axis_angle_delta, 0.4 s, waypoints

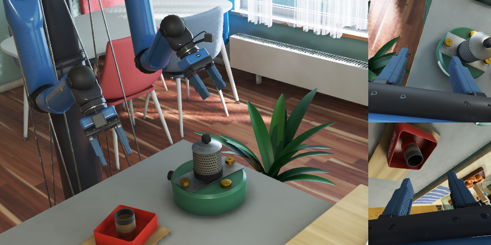R 534 -277 205, 61 -8 -79, 46 85 27, 60. L 530 106 256, 63 6 -77, 11 -99 1, 70. Base. Camera 1571 -999 912, -65 61 -45, 71 70 -7

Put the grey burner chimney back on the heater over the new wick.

right position: 0.0 0.0 0.0; rotation: -0.89 0.41 -0.19 0.1
left position: -0.1 0.5 0.0; rotation: 0.52 -0.10 0.85 0.8
base: 0.0 0.0 0.0
